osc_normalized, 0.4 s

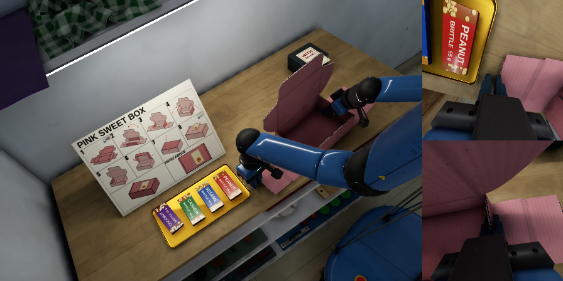R 482 -104 21, 58 -3 -82, -6 -100 0, 7. L 481 286 16, 0 1 -100, -5 -100 -1, 11. Base. Camera 83 611 927, 55 -30 -78, -66 -72 -19

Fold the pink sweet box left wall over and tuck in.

[0.000, 0.000, 0.000, 0.000, 0.000, 0.000, 0.99, -0.004, -0.050, 0.194, -0.100, 0.003, 0.000, 0.73, 0.000, 0.000, 0.000]
